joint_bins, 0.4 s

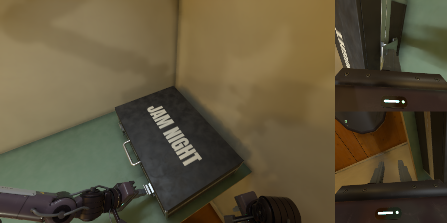R joints -42 -7 2 139 -14 -90 -107, 271 -199 142, 13 5 -99, 91 40 14, 31. L joints 43 73 -115 123 16 -16 -46, 302 142 85, 45 -54 -71, -45 54 -71, 0. Torso joints 858. Base. Head 10 48. Camera 130 15 767, 66 11 -74, 17 -99 0

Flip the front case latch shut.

128 128 128 128 128 128 128 72 129 124 130 128 126 124 130 8 128 128 128 128 128 128
